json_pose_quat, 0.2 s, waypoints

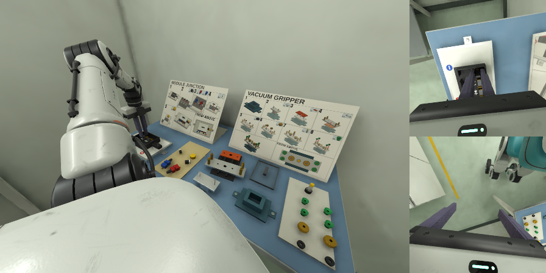R 321 -310 257, 0 0 -100, 0 100 0, 128. L 102 798 46, 0 0 -100, 88 48 0, 18. Base. Head 63 33. Camera 111 79 443, 38 75 -55, 89 -46 0
{"right": {"position": [0.321, -0.310, 0.257], "rotation": [0.000, 0.000, 1.000, 0.000], "gripper": 0.128}, "left": {"position": [0.102, 0.798, 0.046], "rotation": [0.000, 0.509, 0.861, 0.000], "gripper": 0.018}, "base": [0.000, 0.000, 0.000], "head": [1.098, 0.578]}

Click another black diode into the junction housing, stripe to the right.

{"right": {"position": [0.320, -0.310, 0.256]}, "left": {"position": [0.102, 0.798, 0.066], "rotation": [-0.002, 0.512, 0.859, 0.001]}}
